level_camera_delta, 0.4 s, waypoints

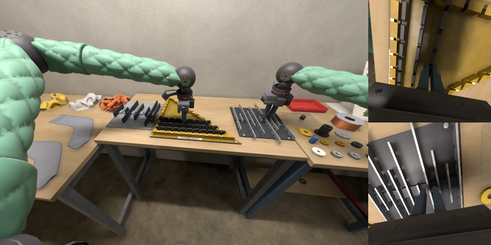R 433 372 520, 1 100 0, 99 -1 -11, 16. L -1 378 490, -1 100 0, 11 0 99, 6. Base. Head 6 39. Camera 414, 0 63 78, 100 0 0

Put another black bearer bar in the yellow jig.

R500500500500499501500 L500508500500500499494 B500500500 E495499
